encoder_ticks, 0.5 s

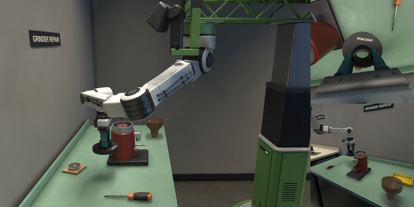R joints -51 70 99 104 -69 -87 -53, 741 -37 181, 0 0 -100, 4 100 0, 54. Torso joints 510. Base. Camera 541 1062 640, -3 -97 -24, -100 3 0
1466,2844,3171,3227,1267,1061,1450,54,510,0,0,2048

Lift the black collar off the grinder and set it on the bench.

1473,2776,3273,3110,1343,1187,1656,44,509,0,0,2048
